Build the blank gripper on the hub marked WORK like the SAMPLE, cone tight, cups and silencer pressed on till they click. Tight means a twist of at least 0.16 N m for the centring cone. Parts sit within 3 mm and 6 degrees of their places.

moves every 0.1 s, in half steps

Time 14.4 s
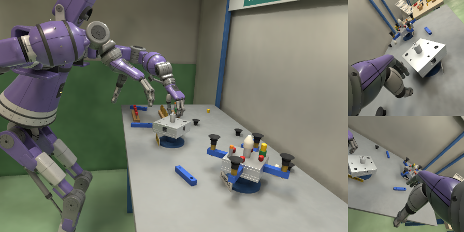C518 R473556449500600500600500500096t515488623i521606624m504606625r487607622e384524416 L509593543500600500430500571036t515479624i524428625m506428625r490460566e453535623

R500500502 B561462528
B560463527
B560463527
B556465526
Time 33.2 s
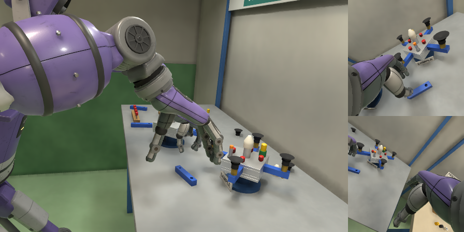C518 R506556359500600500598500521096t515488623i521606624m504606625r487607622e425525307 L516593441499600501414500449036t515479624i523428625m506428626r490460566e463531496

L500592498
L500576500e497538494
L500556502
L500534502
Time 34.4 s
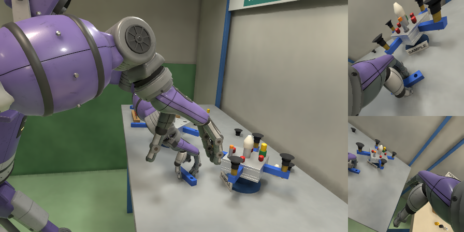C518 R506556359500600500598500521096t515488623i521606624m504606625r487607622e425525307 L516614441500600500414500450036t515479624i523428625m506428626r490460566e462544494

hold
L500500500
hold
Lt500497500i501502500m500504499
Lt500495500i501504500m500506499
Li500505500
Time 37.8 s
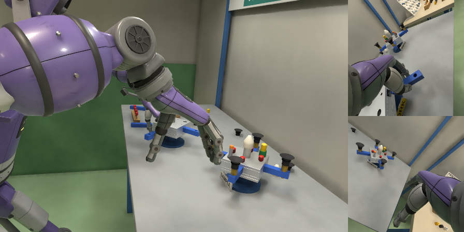C518 R506556359500600500598500521096t515488623i521606624m504606625r487607622e425525307 L486597487499600499416500554015t515469624i524439625m507438625r490457556e416523550

hold
hold
L502500502503496495500
L503498504504494491500
L503498506503496491500
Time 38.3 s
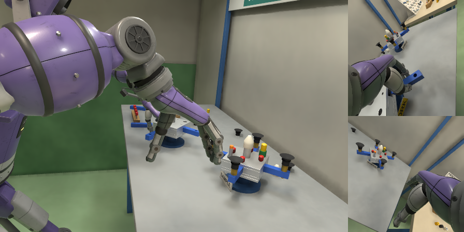C518 R506556359500600500598500521096t515488623i521606624m504606625r487607622e425525307 L487597488503600501415502552015t515469624i524439625m507438625r490457556e416524551

L505500507
L506500509
L506500509t503484495m499509496
L506498509
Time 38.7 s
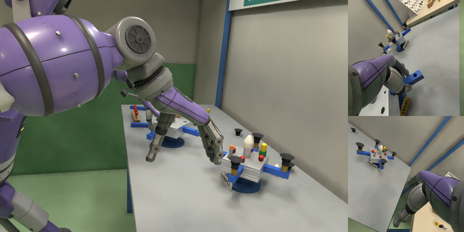C518 R506556359500600500598500521096t515488623i521606624m504606625r487607622e425525307 L488597489504600502414503552015t515469624i524439625m507438625r490457556e415524551

L506500509
L506500511
L506500511
L506498509
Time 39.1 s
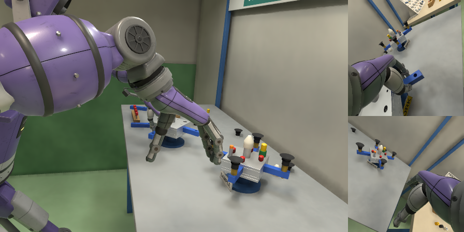C518 R506556359500600500598500521096t515488623i521606624m504606625r487607622e425525307 L489597491504600502414503552015t516469624i524439625m506439625r490457556e415524551

L506500509e504492497
L506500511
L506498511
L506500509
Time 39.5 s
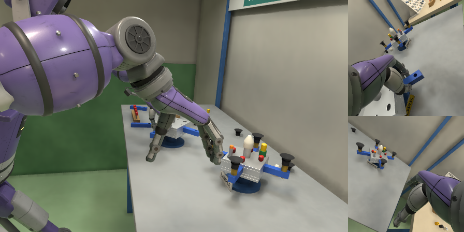C518 R506556359500600500598500521096t515488623i521606624m504606625r487607622e425525307 L491597493504600502414503552015t516469624i524439625m506439625r490457556e415523551

L506500509
L506500509
L506498509
L506498509
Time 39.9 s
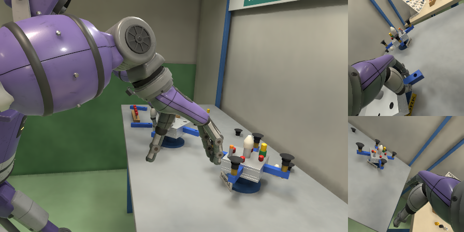C518 R506556359500600500598500521096t515488623i521606624m504606625r487607622e425525307 L492597495504600502414503552015t516469624i524439625m506439625r490457556e415523551

L506500509
L503500508
hold
hold
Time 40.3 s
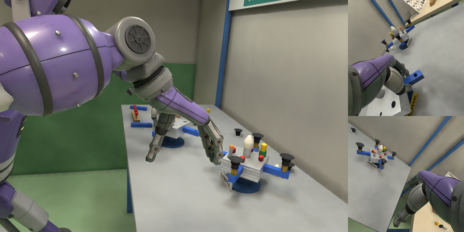C518 R506556359500600500598500521096t515488623i521606624m504606625r487607622e425525307 L493597496504600501414503552015t516469624i524439625m506439625r490457556e415523551

Lt501488496i498506498m499506497
Lt500496499i499502499m500502499
Lt500501500i500499500m500499500
Lt500501500m500499500
Lt500502500i500498500m500498500
Lt500502500i500498500m500498500
Lt500505500i500493500m500494500r500501502
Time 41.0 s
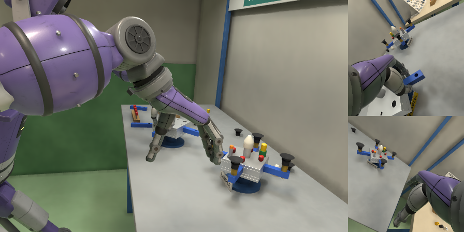C518 R506556359500600500598500521096t515488623i521606624m504606625r487607622e425525307 L493597497504600502414503552021t516472624i524436625m506436625r490457556e415523551

Lt499507500i500491500m500492500r500501505
Lr500501505
Lr500501506
Lr500501505
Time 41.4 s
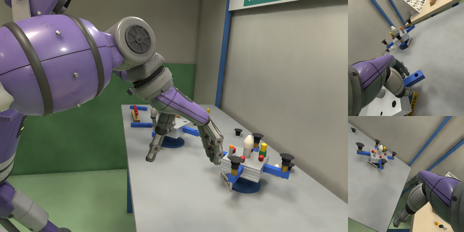C518 R506556359500600500598500521096t515488623i521606624m504606625r487607622e425525307 L493597497504600502414503552036t515478624i524428625m506428625r490459562e415523551

Lr500501504
hold
L500492498
L498480498r500500501
